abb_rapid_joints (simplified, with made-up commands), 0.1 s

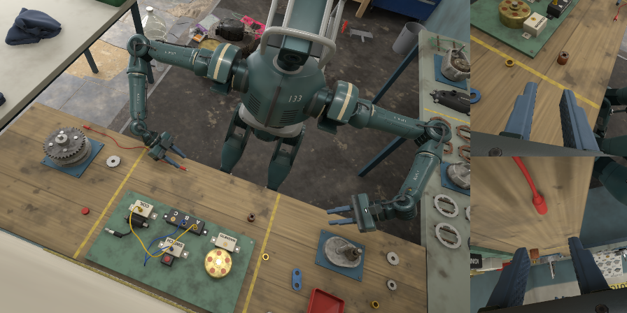R joints 72 89 -106 109 -36 52 -107, 316 -285 65, 3 81 -58, -100 3 -2, 42. L joints 76 96 -81 113 -39 57 -72, 385 309 218, 28 -77 -57, -94 -34 1, 26. Torso joints 385. Base. Camera 777 25 1039, -50 -9 -86, -34 93 10
T_ROB_R: MoveAbsJ [71.8,89.2,-105.9,109.5,-35.8,52.2,-106.5], v10, fine, tool0;
T_ROB_R: g_MoveTo 41.6;
T_ROB_L: MoveAbsJ [75.8,96.5,-81.3,113.5,-39.0,56.8,-71.6], v10, fine, tool0;
T_ROB_L: g_MoveTo 25.6;
Set_torso [385.3];
Set_base [0.0,0.0,0.0];

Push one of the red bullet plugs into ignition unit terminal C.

T_ROB_R: MoveAbsJ [70.8,88.1,-106.6,108.5,-33.6,51.3,-107.5], v60, fine, tool0;
Set_base [-0.1,0.0,0.0];
